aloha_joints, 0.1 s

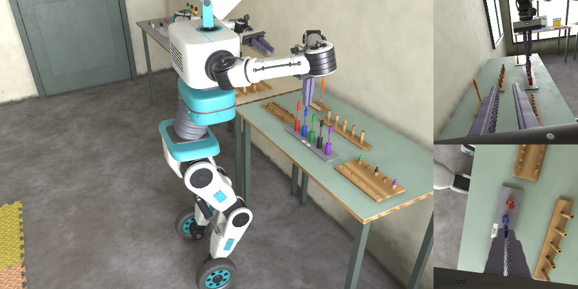R joints 111 44 -106 113 103 -83 147, 410 -178 170, 0 0 -100, 99 17 0, 6. L joints 68 83 -79 97 -14 63 -95, 448 250 243, 20 -95 -24, -98 -21 0, 26. Torso joints 335. Base. Camera -386 -1405 890, 26 80 -54, 94 -34 -4
[1.188, 1.446, -1.379, 1.685, -0.252, 1.095, -1.654, 0.20, 1.933, 0.775, -1.844, 1.979, 1.803, -1.455, 2.559, 0.04, 0.335, 0.000, 0.000, 0.000]

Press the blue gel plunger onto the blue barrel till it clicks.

[1.188, 1.446, -1.379, 1.685, -0.252, 1.096, -1.654, 0.20, 1.918, 0.776, -1.852, 1.985, 1.785, -1.440, 2.564, 0.00, 0.335, 0.000, 0.000, 0.000]
